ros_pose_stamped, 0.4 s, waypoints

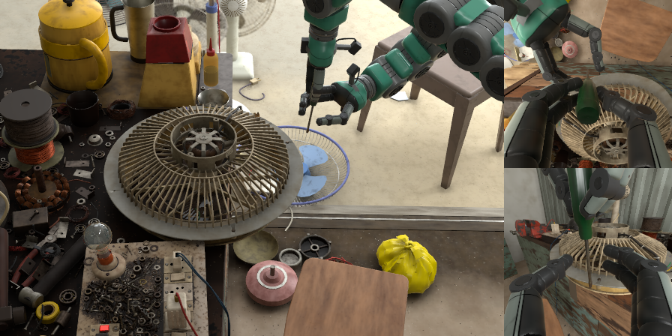R 738 -89 135, 50 87 1, 86 -50 4, 40, tips 0 -29 145, 12 28 146, -12 27 147. L 738 -82 204, 3 -2 -100, -33 94 -3, 12, tips 0 17 145, 12 -15 146, -12 -10 146. Camera 435 1195 1163, 24 -70 -67, -94 -35 3
right_pose: {position: {x: 0.7379, y: -0.0894, z: 0.1353}, orientation: {x: -0.602, y: -0.366, z: -0.622, w: 0.341}}
right_gripper: {position: 0.0395}
right_thumb: {thumb_x: 0.0000, thumb_y: -0.0288, thumb_z: 0.1453}
right_index: {index_x: 0.0115, index_y: 0.0282, index_z: 0.1462}
right_middle: {middle_x: -0.0115, middle_y: 0.0274, middle_z: 0.1466}
left_pose: {position: {x: 0.7380, y: -0.0824, z: 0.2044}, orientation: {x: -0.167, y: 0.986, z: -0.012, w: 0.016}}
left_gripper: {position: 0.0122}
left_thumb: {thumb_x: 0.0000, thumb_y: 0.0169, thumb_z: 0.1445}
left_index: {index_x: 0.0115, index_y: -0.0148, index_z: 0.1459}
left_middle: {middle_x: -0.0115, middle_y: -0.0101, middle_z: 0.1458}

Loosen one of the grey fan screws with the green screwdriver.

right_pose: {position: {x: 0.7379, y: -0.0892, z: 0.1353}, orientation: {x: -0.602, y: -0.366, z: -0.622, w: 0.341}}
right_gripper: {position: 0.0402}
right_thumb: {thumb_x: 0.0000, thumb_y: -0.0288, thumb_z: 0.1452}
right_index: {index_x: 0.0115, index_y: 0.0285, index_z: 0.1461}
right_middle: {middle_x: -0.0115, middle_y: 0.0277, middle_z: 0.1467}
left_pose: {position: {x: 0.7727, y: -0.0668, z: 0.1981}, orientation: {x: -0.122, y: 0.992, z: -0.017, w: 0.010}}
left_gripper: {position: 0.0000}
left_thumb: {thumb_x: 0.0000, thumb_y: -0.0016, thumb_z: 0.1360}
left_index: {index_x: 0.0115, index_y: 0.0007, index_z: 0.1394}
left_middle: {middle_x: -0.0115, middle_y: 0.0046, middle_z: 0.1390}
